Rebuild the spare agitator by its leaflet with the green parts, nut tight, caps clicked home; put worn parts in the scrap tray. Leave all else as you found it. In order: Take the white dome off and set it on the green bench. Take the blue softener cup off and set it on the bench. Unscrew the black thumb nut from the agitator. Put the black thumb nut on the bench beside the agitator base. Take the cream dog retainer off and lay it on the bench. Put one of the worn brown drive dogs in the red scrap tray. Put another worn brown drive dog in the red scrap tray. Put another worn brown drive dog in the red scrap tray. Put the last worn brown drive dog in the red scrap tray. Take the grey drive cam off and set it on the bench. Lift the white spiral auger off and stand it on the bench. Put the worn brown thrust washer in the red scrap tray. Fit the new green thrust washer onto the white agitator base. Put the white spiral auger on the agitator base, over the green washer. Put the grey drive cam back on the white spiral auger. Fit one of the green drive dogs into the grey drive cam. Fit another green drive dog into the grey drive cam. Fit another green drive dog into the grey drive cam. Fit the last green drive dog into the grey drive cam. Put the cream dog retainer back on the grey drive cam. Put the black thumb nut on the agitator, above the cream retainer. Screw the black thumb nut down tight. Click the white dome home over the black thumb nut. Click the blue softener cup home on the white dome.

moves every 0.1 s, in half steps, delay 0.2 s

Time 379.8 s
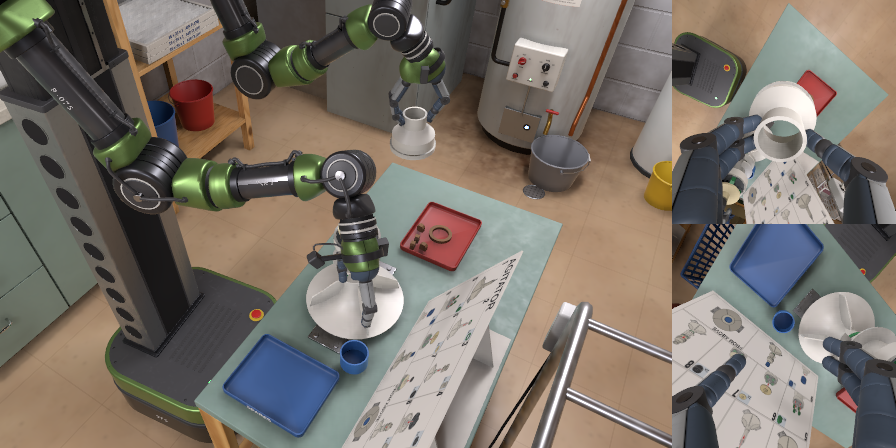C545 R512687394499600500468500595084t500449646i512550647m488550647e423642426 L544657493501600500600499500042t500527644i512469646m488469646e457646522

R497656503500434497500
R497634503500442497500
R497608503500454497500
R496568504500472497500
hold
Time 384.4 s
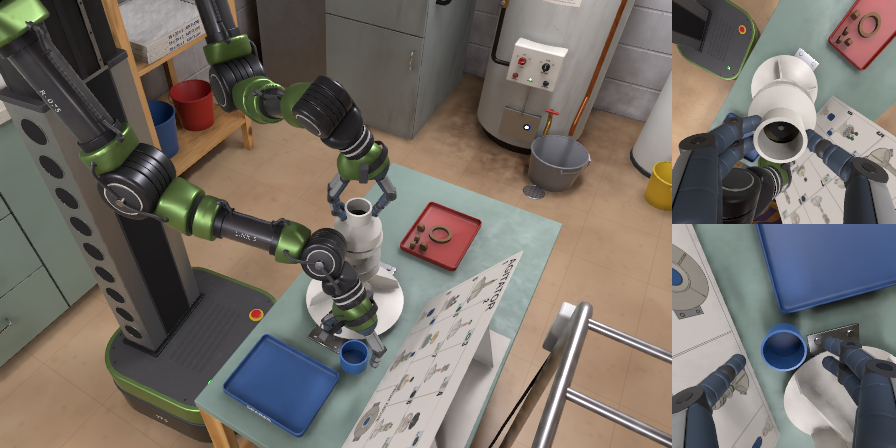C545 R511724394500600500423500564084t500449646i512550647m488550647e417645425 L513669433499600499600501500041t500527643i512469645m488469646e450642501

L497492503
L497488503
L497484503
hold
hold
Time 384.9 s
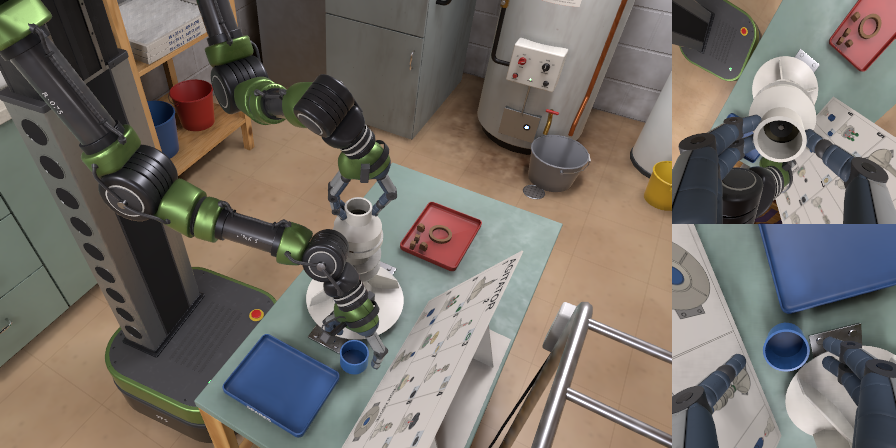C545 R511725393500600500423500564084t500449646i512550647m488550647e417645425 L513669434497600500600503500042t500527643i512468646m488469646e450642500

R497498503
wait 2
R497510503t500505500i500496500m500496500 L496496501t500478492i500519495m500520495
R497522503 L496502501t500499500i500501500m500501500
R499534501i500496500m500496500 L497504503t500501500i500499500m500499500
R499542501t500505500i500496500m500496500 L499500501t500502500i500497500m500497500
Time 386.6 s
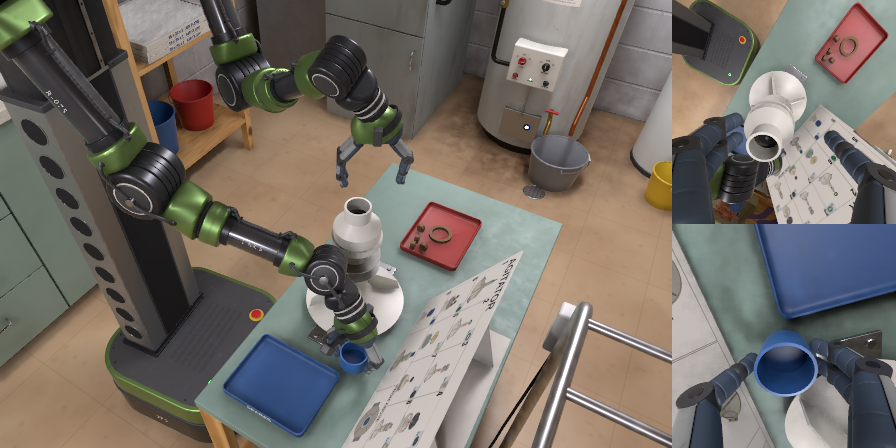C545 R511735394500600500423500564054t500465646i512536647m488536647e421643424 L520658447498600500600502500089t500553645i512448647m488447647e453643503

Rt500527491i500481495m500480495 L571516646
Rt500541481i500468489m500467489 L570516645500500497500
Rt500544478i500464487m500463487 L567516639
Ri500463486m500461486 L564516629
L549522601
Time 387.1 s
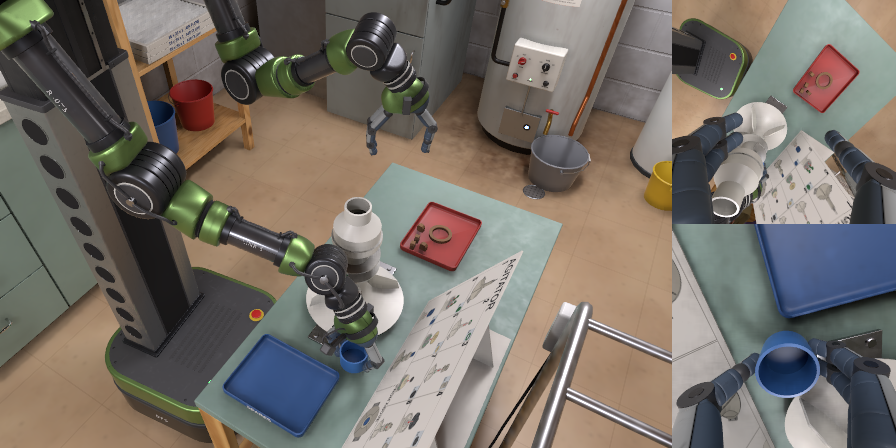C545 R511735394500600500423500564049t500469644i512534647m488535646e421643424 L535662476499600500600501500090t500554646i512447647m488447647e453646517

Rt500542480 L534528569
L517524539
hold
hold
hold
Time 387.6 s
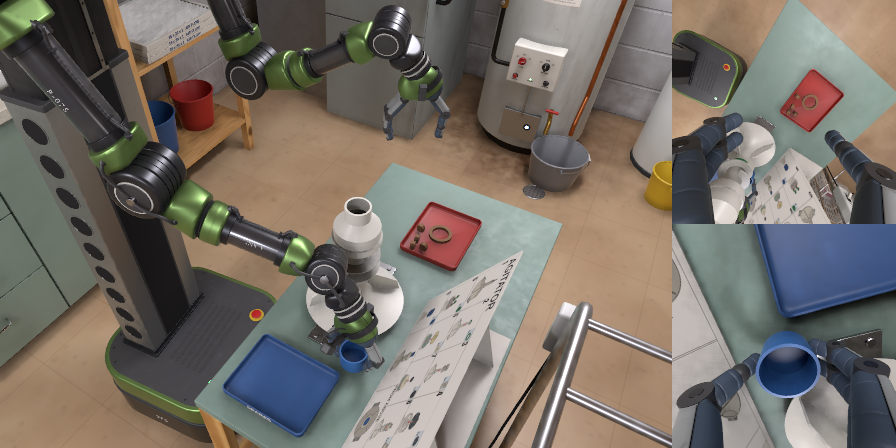C545 R511735394500600500423500564048t500469644i512534646m488535646e421643424 L544667493499600500600501500090t500554646i512447647m488447647e454647523

hold
R499476501
R499450501500502500500
R499416501
R497386500501504501500 L497498500
R497360500501506501500
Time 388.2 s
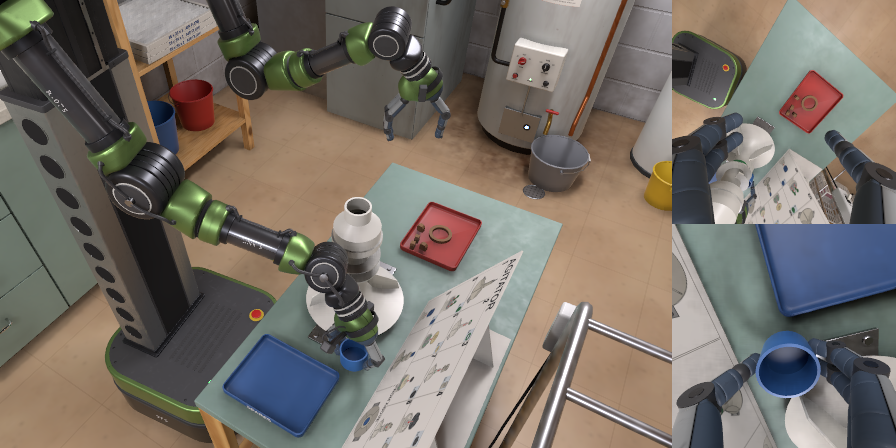C545 R512733394500600500423500564048t500469644i512534646m488535646e420644425 L544667494499600500600501500090t500554646i512447647m488447647e454647524

R497338500501506501500
R497328500501508501500
R499322501501508501500
R499322501501508501500
R498324504501506501500
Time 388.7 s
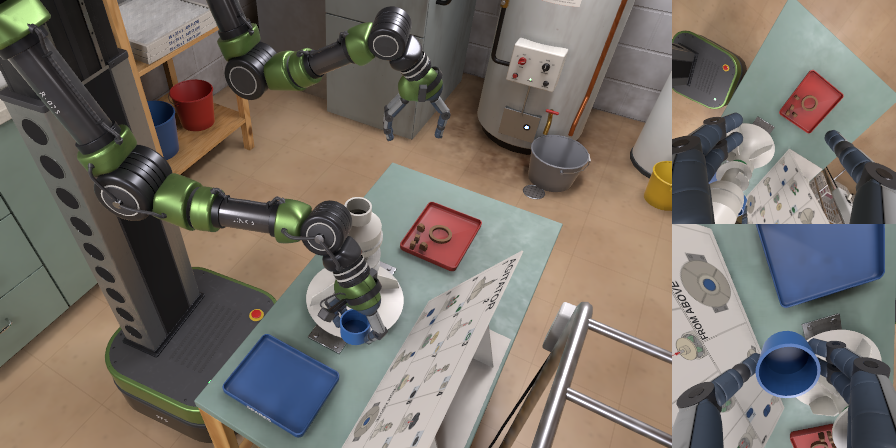C545 R511705394500600500426500567048t500469644i512534646m488535646e414646426 L544667493499600500600501500090t500554646i512447647m488447647e454647524

R498332513501508501500
R500346527501508504500
R499368552501508504500
R501392578501508504500
R501422610501508501500
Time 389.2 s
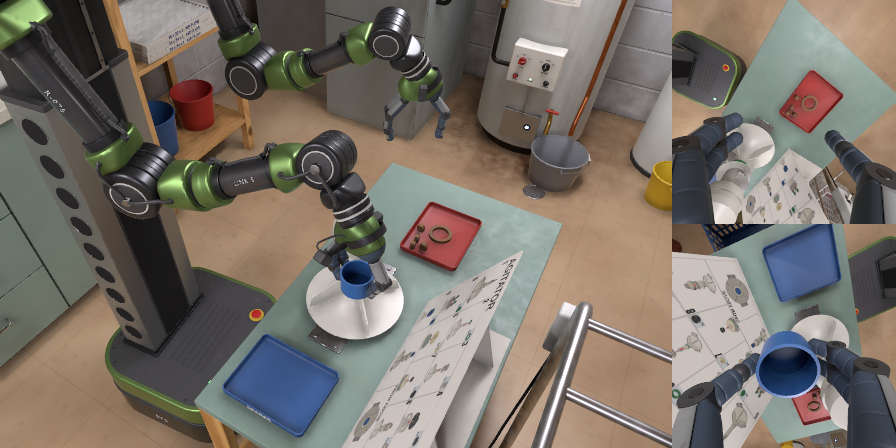C545 R511671395500600501430499571048t500469644i512534646m488535646e419644425 L544667493499600500600501500090t500554646i512447647m488447647e454647523

R502446636501508501500
R502466653501506501500
R502482653501506501500
R502504620501506501500
R501524578
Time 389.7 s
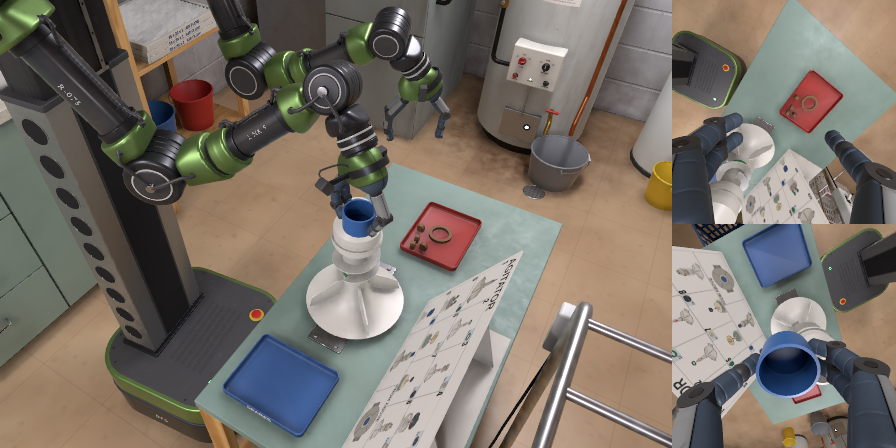C545 R512655417499600502434498575048t500469644i512534646m488535646e426641432 L544667494499600500600501500090t500554646i512447647m488447647e454647523

R500526538
hold
hold
hold
hold
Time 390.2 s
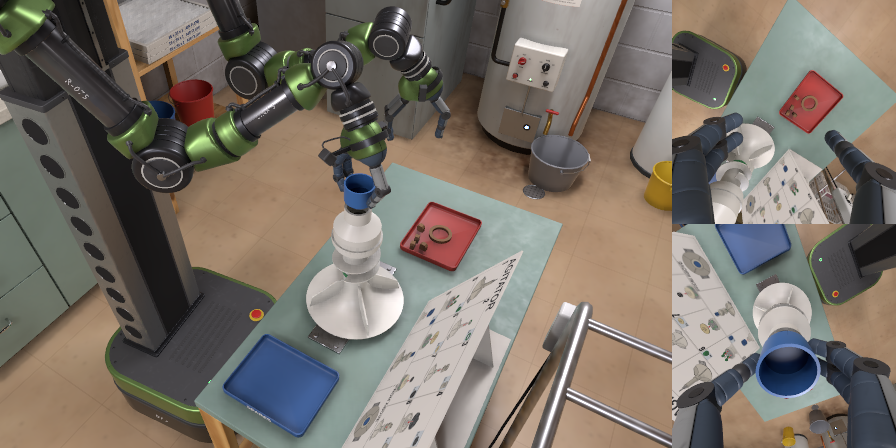C545 R513658433498600502436497577048t500469644i512534646m488535646e426641438 L544667494499600500600501500090t500554646i512447647m488447647e454647523

R496504498
R496510496
R496516496
R496518496
R496520498
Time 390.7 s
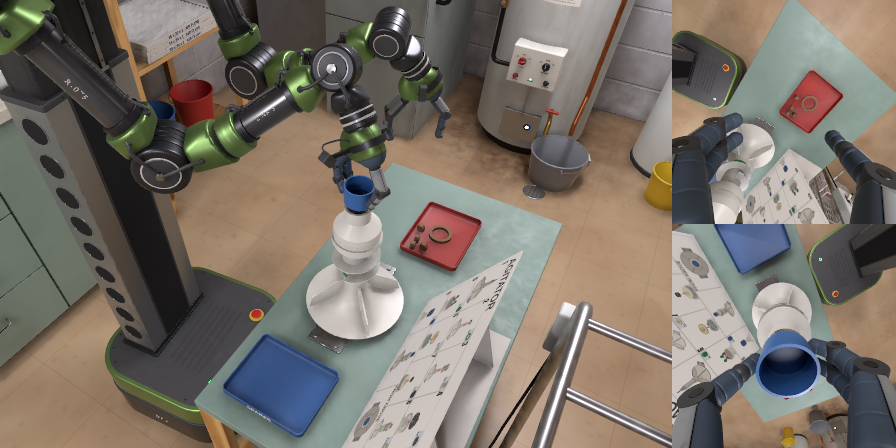C545 R512659433498600502436497577048t500469644i512534646m488535646e425641438 L544667494499600500600501500090t500554646i512447647m488447647e454647524

R497520500t500541481i500462486
R497520500
R497520500
R497526500
R497532500
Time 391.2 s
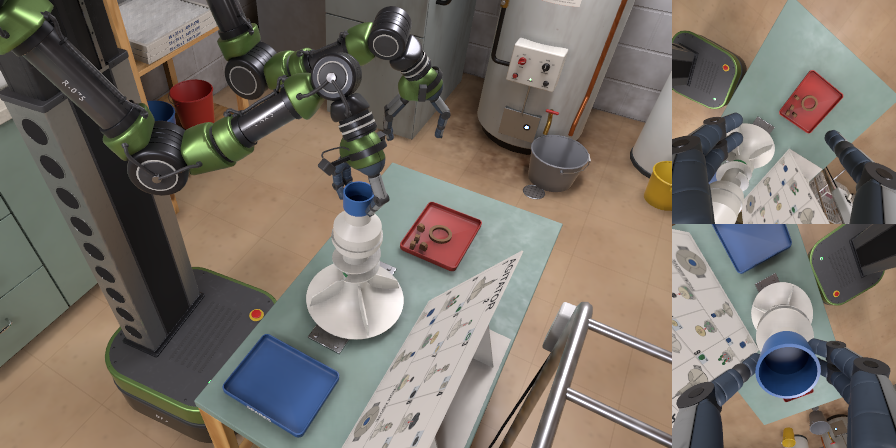C545 R512662433498600502436497577048t500469644i512534646m488535646e424642438 L544667494500600500600500500090t500554646i512447647m488447647e454647524

R499532499t500542479i500463487m500462487
R497528497
R497518497
R497508500
R497500500
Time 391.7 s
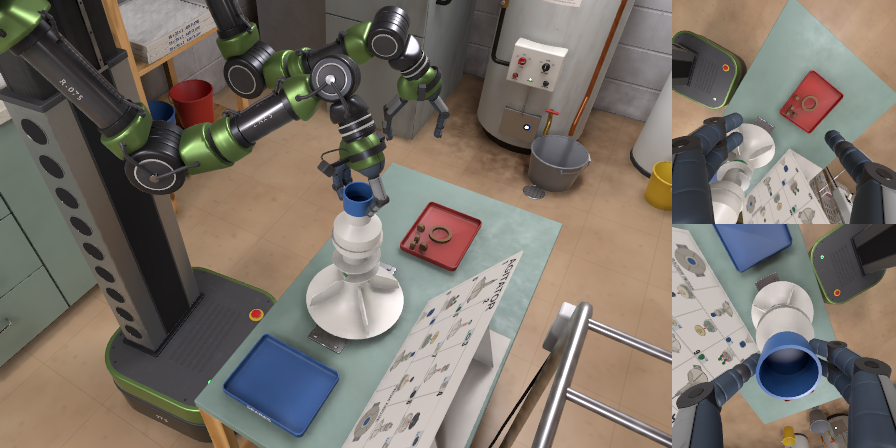C545 R512663433499600503436497577048t500470643i512534646m488536646e424642438 L544667494500600500600500500090t500554646i512447647m488447647e454647523

R497494500
R496490501
R496486501
hold
hold
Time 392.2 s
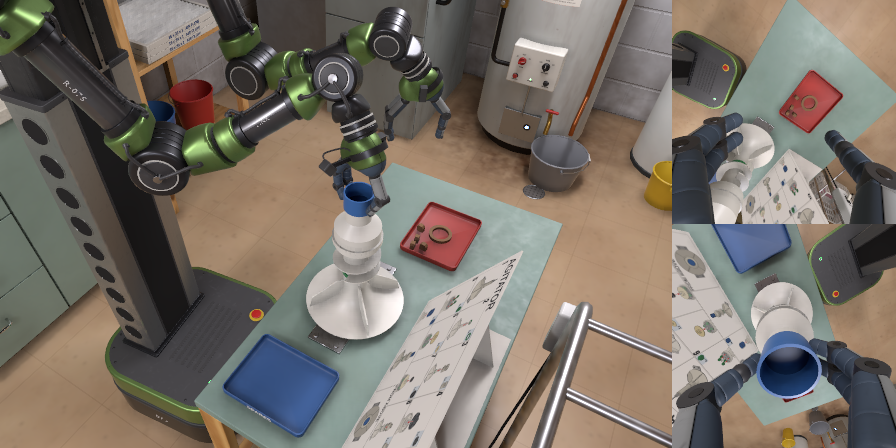C545 R513662433498600503436497577048t500470643i512534646m488536646e424642438 L544667493499600500600501500090t500554646i512447647m488447647e454647523

hold
R497492500
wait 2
R497498500t500523493i500480496m500479496
R497504500t500501500i500499500m500499500
Rt500499500i500501500m500501500
R497502500t500498500i500502500m500502500
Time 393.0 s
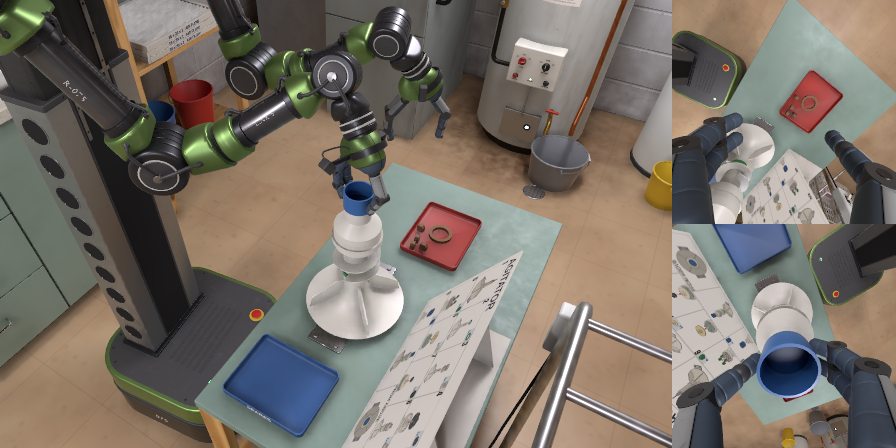C545 R512662433498600502436497577049t500470644i512535647m488536647e424642438 L544667494499600500600501500090t500554646i512447647m488447647e454647524

R497478500t500498500i500503500m500503500
R497454500t500491500i500507500m500507500
R497430500t500479501i500515500m500515500
R495422494i500514500
R475442466t500488501m500508500
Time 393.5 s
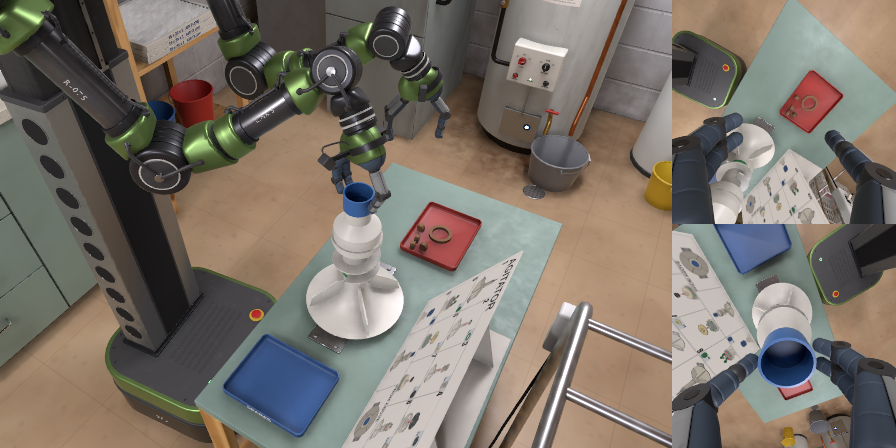C545 R512659433498600502436497577059t500464644i512539647m488541647e425642438 L544667494499600500600501500090t500554646i512447647m488447647e454647524

R454468431
R430498396499500499500t500499500
R417512373
R407522363
R404524360
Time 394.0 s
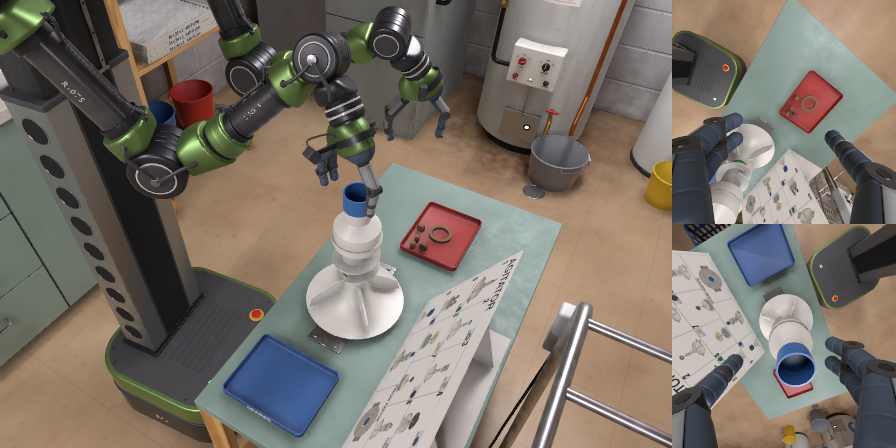C545 R506650422499600502436498577090t500446645i512553647m488553647e425642435 L544667494499600500600501500090t500554646i512447647m488447647e454647524

R406524358497500500500
R407524360
R410524366
R415524374
R432528402499500499500
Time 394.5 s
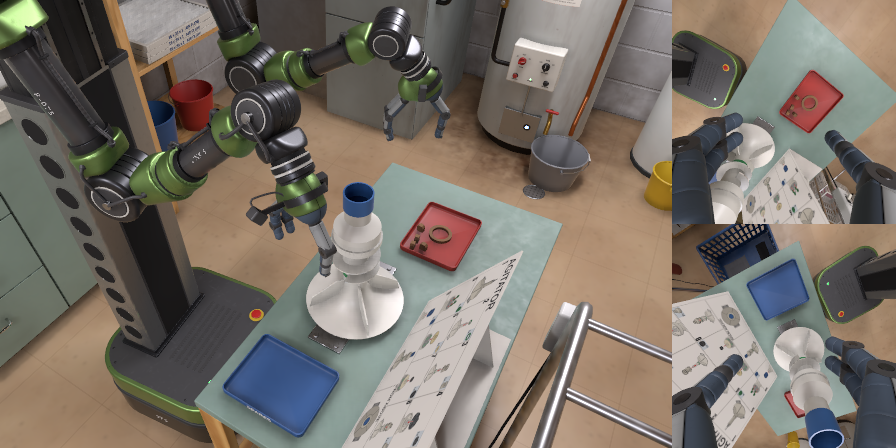C545 R487655393499600501436498576090t500446645i512553647m488553647e409648427 L544667493499600500600501500090t500554646i512447647m488447647e454647524

R451532431
R472526463
R488516484497500500500
hold
hold
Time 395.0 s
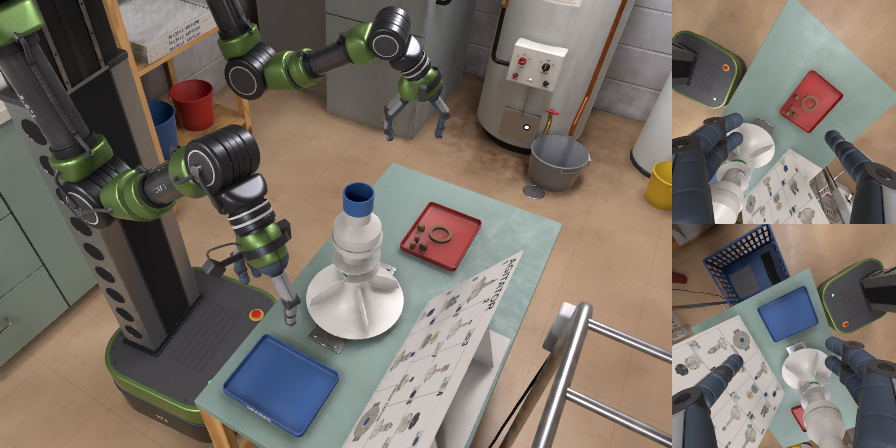C545 R476661377500600501436499576090t500446645i512553647m488553647e400650424 L544667493499600500600501500090t500554646i512447647m488447647e454647524

R499498501
hold
hold
hold
hold
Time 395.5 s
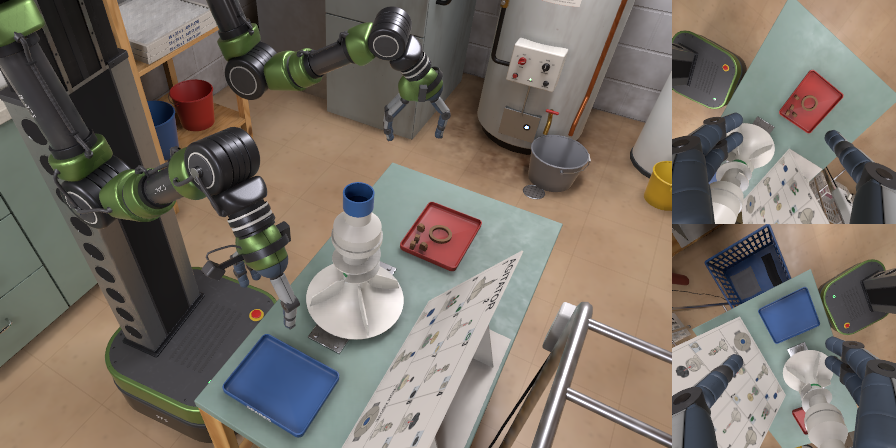C545 R476661376500600500436500577090t500446645i512553647m488553647e399650424 L544667493499600500600501500090t500554646i512447647m488447647e454647523

R497498503
hold
hold
R499498501
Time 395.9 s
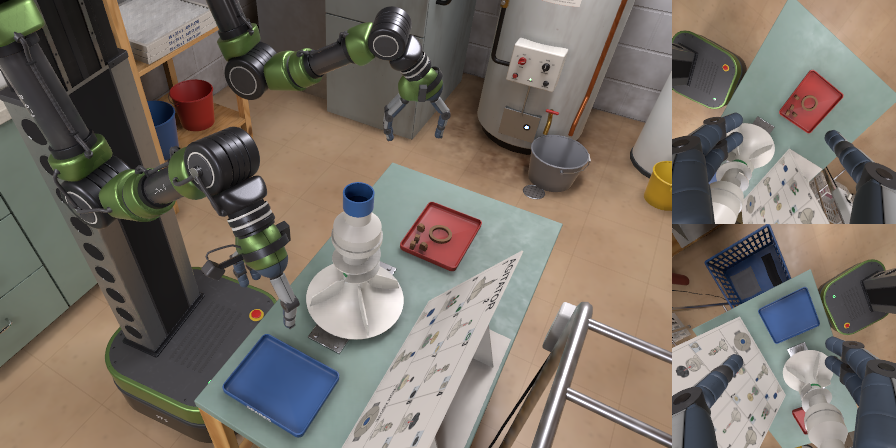C545 R476661377500600500436500577090t500446645i512553647m488553647e399650424 L544667493499600500600501500090t500554646i512447647m488447647e454647523

hold
hold
hold
hold
hold
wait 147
done
